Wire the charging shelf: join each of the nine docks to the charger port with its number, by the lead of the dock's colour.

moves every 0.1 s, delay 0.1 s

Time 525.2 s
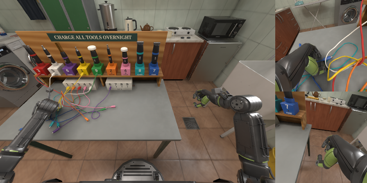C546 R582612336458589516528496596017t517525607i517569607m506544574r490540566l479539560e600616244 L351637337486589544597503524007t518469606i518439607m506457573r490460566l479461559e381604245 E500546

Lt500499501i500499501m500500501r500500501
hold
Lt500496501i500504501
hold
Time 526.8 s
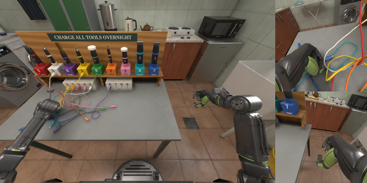C546 R582612335458589516528496596017t517525607i517569607m506544574r490540566l479539560e600616243 L351638335486589544597503524000t517463607i519449608m507456570r490460562l479460556e380603242 E500546

L494498487500503500500t501490495i501508496m500500497r500500497l500500498e491491484
L491499489500505500500t501492496i501507496m500500497l500500498
L488499490500506500500t501491495i501508495m500500497r500499497l500500498
L486499491500505500500t501490495m500500497l500499498
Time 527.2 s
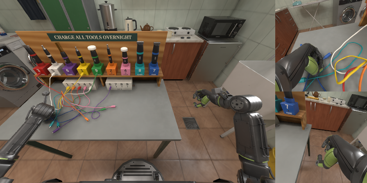C546 R582611336458589516528496596017t517525607i517569607m506544574r490540566l479539560e600615244 L347637331489589545598503518000t517460606i520451607m507456566r490460559l479460553e377599236 E500546

L488500492500505500500m500499498
L493499495m500499498r500499499l500499499
Lm500499499l500499499
Li501509494r499499499
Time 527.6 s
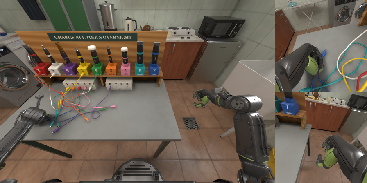C546 R582611336458589516528496596017t517525607i517569607m506544574r490540566l479539560e600615244 L343637328491589546599503512000t517460606i520451607m507455563r490459557l478459552e375597232 E500546

Lr499499499
Lr499499499
Lr500498499
hold
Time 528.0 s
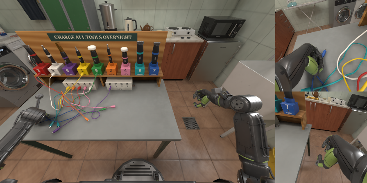C546 R582611336458589516528496596017t517525607i517569607m506544574r490540566l479539560e600615244 L343637328491589546599503512000t517460606i520451607m507455563r490458556l478458551e375597232 E500546

hold
hold
hold
hold
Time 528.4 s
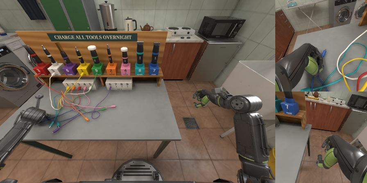C546 R582611336458589516528496596017t517525607i517569607m506544574r490540566l479539560e600615244 L343637328491589546599503512000t517460606i520451607m507455563r490457556l478458551e375597232 E500546

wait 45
Lt502492495i501506495m500500501r500500501
Lt501501500i500497499m500501505r500502503l501502502
Lt500509500i498486500m500499507r500503508l500501505
Lt500513501i497483501m500501509r500502505l500502505
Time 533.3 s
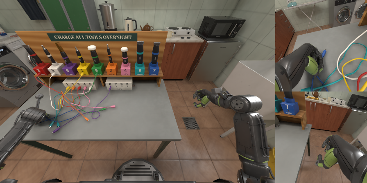C546 R582611336458589516528496596017t517525607i517569607m506544574r490540566l479539560e600615244 L343637328491589546599503513000t517461606i520449607m507456566r490458558l479460552e375597232 E500546

Lm500501507l500501504
Lt500506500r500500502l500500502
Ll501500502
Lr500500502
